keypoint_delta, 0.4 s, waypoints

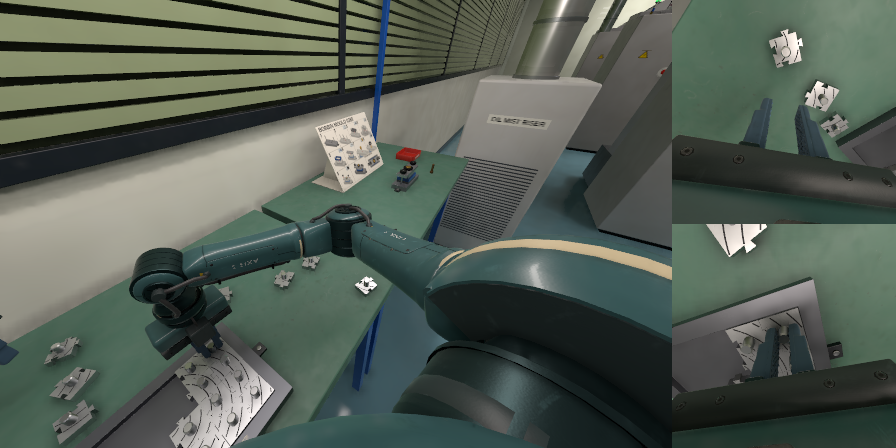R -246 455 213, 1 100 0, 64 0 77, 13. L -555 385 165, 0 100 0, 100 0 1, 28. Base. Camera 495, 0 59 81, 100 0 0

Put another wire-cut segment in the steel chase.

R500500500491501488510501511 L500500500 B500500500
